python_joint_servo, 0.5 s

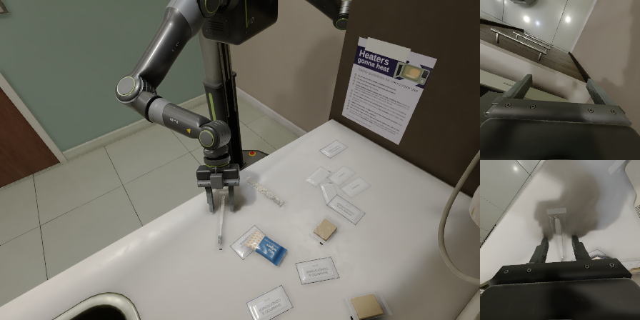R joints -11 58 99 35 -72 64, 390 -596 15, 24 -34 -91, 82 58 0, 46. L joints 41 33 64 29 -107 -4, 607 428 91, 0 0 -100, 0 100 0, 110. Torso joints 831. Camera 724 -884 616, -47 54 -70, 80 59 -8
right.servo_j([-0.191, 1.013, 1.724, 0.611, -1.258, 1.120])
right.gripper.move(0.046)
left.servo_j([0.708, 0.570, 1.124, 0.510, -1.874, -0.067])
left.gripper.move(0.110)
torso.move(0.831)

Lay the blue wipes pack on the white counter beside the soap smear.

right.servo_j([-0.186, 1.041, 1.749, 0.634, -1.281, 1.138])
